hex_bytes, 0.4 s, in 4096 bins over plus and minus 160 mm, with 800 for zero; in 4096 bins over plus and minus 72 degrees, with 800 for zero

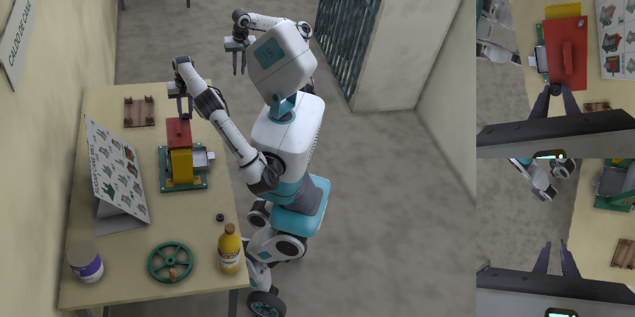R 49 1165 1598, 0 100 0, -99 0 -15, 24. L -170 1231 1368, 0 100 0, -98 0 -21, 29. Base. Camera 2251, 3 73 68, 100 -4 0

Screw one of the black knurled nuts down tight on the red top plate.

800800800800800800CF5800800800802800B0ECD8800800800
